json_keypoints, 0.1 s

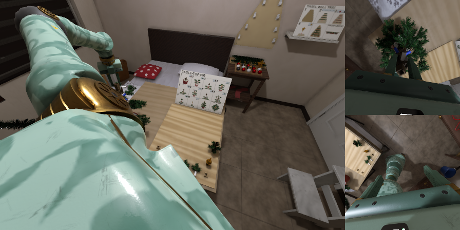R 338 -235 650, 0 0 -100, 0 -100 0, 110. L 133 770 393, -4 1 -100, 99 -15 -4, 28. Base. Head 56 49. Camera 60 66 819, 37 55 -75, 83 -56 0
{"right": {"points": [338.0, -234.6, 769.7, 337.5, -169.7, 649.6, 337.6, -299.7, 649.7]}, "left": {"points": [138.3, 769.2, 513.3, 157.1, 766.5, 392.4, 109.3, 773.9, 394.5]}, "base": [0.0, 0.0, 0.000], "head": [0.982, 0.847]}

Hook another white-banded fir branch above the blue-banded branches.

{"right": {"points": [337.9, -235.1, 769.7, 337.4, -170.1, 649.7, 337.5, -300.1, 649.7]}, "left": {"points": [141.7, 754.2, 547.9, 160.4, 751.3, 426.9, 112.6, 759.0, 429.0]}}
